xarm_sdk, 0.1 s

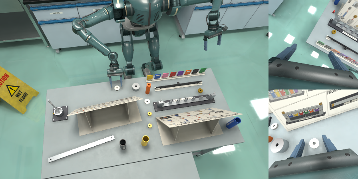R 534 -330 45, 71 -6 -70, -9 -100 0, 61. L 460 391 216, 49 11 -86, 23 -97 1, 110. Base. Camera 1190 -386 1170, -46 14 -88, 23 97 3
right.set_servo_cartesian([534.2, -329.7, 45.0, -179.9, -45.3, -5.3])
right.set_gripper_position(472)
left.set_servo_cartesian([460.1, 390.9, 216.2, 179.6, -30.4, 13.7])
left.set_gripper_position(850)
base.move(0.0, 0.0, 0.0)

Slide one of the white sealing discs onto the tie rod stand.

right.set_servo_cartesian([534.7, -327.8, 21.0, -180.0, -45.3, -5.1])
left.set_servo_cartesian([460.1, 390.8, 216.3, 179.6, -30.4, 13.7])
